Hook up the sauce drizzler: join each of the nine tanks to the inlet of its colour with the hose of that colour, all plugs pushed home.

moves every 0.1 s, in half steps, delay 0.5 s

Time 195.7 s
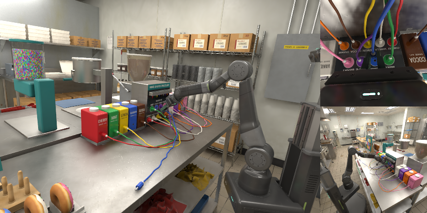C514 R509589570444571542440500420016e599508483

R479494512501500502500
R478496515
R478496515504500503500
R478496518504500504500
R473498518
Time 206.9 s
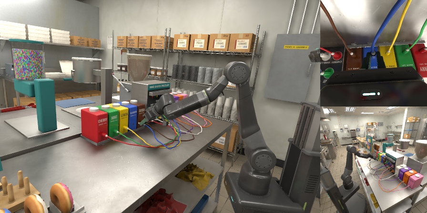C514 R478599517442571540442500418016e586510468

hold
hold
hold
R501498497
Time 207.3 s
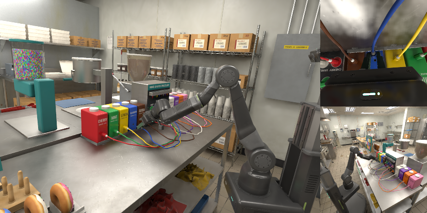C514 R474607523443571542440500420016e578514472

hold
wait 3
R494494505
R485490510
R480490514
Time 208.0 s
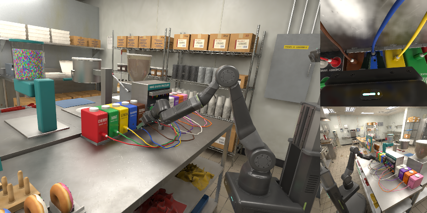C514 R474606523443571542440500420016e578514472

R480492514
R480494514
R480496514
R479498517502500504500
R472498520505500506500
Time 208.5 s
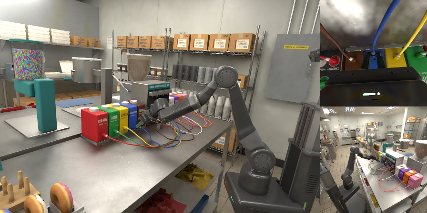C514 R472605525443571542440500420016e577515472

R472498520505500506500
R466498526
R469498522504500507500
R474498519
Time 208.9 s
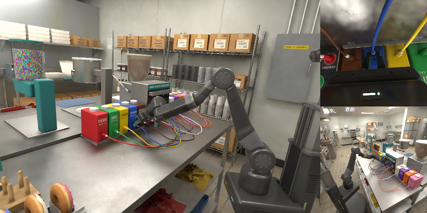C514 R468605528444571542440500420016e574517473

R480498514503500505500
R488498508502500504500
R495498503499500503500
R502498499498498501500
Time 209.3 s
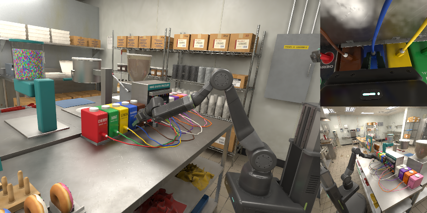C514 R466605529444570543440501420016e572519474

R504498498
R502500499500500500500
hold
hold
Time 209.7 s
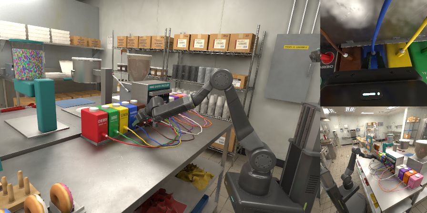C514 R466605529444571543440500420016e572518474

R504500498500500500511
hold
hold
hold
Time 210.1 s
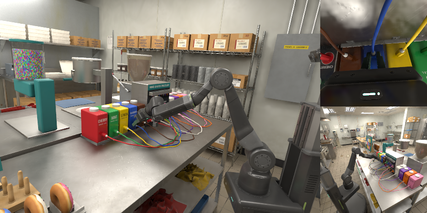C514 R466605529444571542440500420016e573518474

R504494498
R513482491
R524468481
R537448471
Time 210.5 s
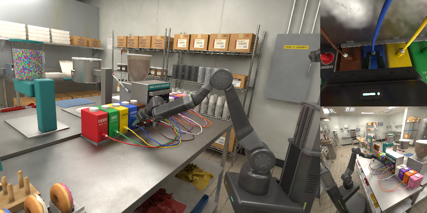C514 R466605529444571542440500420027e573518474

R547432464500500500533
R555418457
R558412454
R558410451
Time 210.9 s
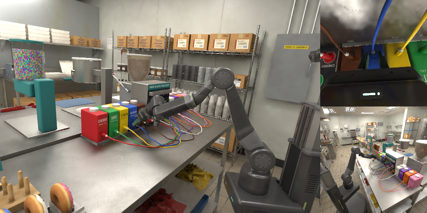C514 R469601527444571542440500420027e576515472

R558410449
R557414443
R555418440
R549432445
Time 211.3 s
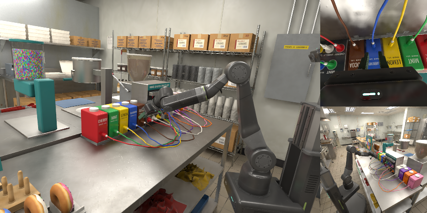C514 R479587519443571542440500420031e588509468

R538448455
R519472475
R505490493
hold
